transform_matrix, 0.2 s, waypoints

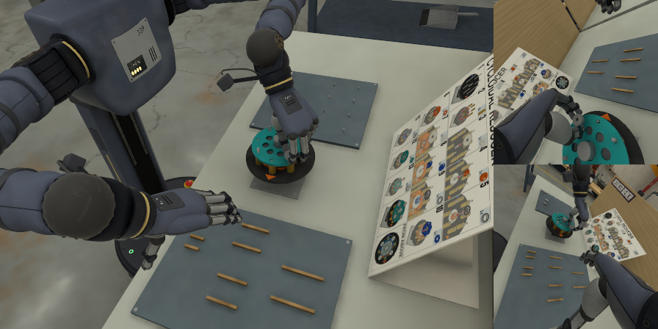R 539 -360 192, 0 0 -100, 34 94 0, 96, tips 15 -26 115, 21 119 115, 4 121 117, -12 121 113, -28 117 92. L 564 -58 115, 0 1 -100, -87 50 0, 16, tips 16 -32 124, 24 -64 125, 6 -62 125, -10 -42 56, -22 -41 51. Base. Camera 830 -571 707, -41 55 -73, 85 51 -9
right matrix: -0.940 0.342 0.002 0.539 0.342 0.940 0.001 -0.360 -0.001 0.001 -1.000 0.192; gripper: 0.096; thumb: 0.015 -0.026 0.115; index: 0.021 0.119 0.115; middle: 0.004 0.121 0.117; ring: -0.012 0.121 0.113; little: -0.028 0.117 0.092
left matrix: -0.499 -0.866 0.001 0.564 -0.866 0.499 0.007 -0.058 -0.007 0.003 -1.000 0.115; gripper: 0.016; thumb: 0.016 -0.032 0.124; index: 0.024 -0.064 0.125; middle: 0.006 -0.062 0.125; ring: -0.010 -0.042 0.056; little: -0.022 -0.041 0.051
base: 0.000 0.000 0.000

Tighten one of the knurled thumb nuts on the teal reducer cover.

right matrix: -0.940 0.342 0.001 0.539 0.342 0.940 0.001 -0.360 -0.001 0.001 -1.000 0.192; middle: 0.004 0.120 0.117
left matrix: -0.788 -0.616 0.000 0.564 -0.616 0.788 -0.002 -0.059 0.001 -0.001 -1.000 0.115; gripper: 0.001; thumb: 0.016 -0.044 0.121; index: 0.022 -0.057 0.123; middle: 0.006 -0.058 0.124; ring: -0.011 -0.043 0.056; little: -0.022 -0.042 0.051
